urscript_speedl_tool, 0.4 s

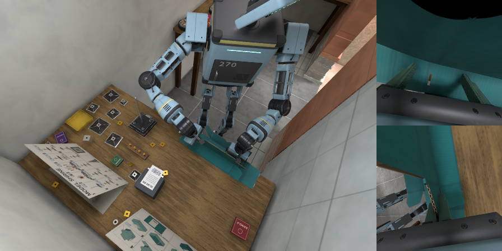R 124 1013 488, 44 90 6, -52 31 -80, 2. L 329 1100 404, -11 98 -17, -83 0 55, 98. Base. Camera 1116, 5 86 50, 100 -6 0

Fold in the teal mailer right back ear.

speedl(in_tool([-0.015, -0.001, 0.047, 0.00, 0.02, 0.00]), a=5) # right
rq_move(255) # right
speedl(in_tool([0.000, 0.000, 0.002, 0.00, 0.00, 0.00]), a=5) # left
rq_move(27) # left
set_base([0.000, 0.000, 0.000])
